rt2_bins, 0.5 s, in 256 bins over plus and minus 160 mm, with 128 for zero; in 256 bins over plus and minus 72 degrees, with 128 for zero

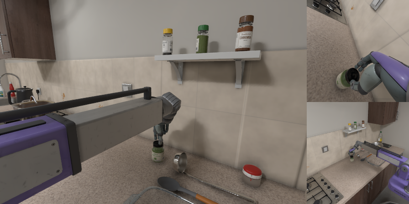R 844 57 107, 0 -1 -100, 68 74 -1, 36, tips 15 22 122, 23 73 123, 6 73 122, -8 31 78, -19 32 70. Camera 287 -304 436, 80 56 -22, 58 -82 1

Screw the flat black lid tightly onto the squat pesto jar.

0 128 128 127 128 128 132 156 128 128 128 128 128 128 128 128 128 128 128 128 128 128 128
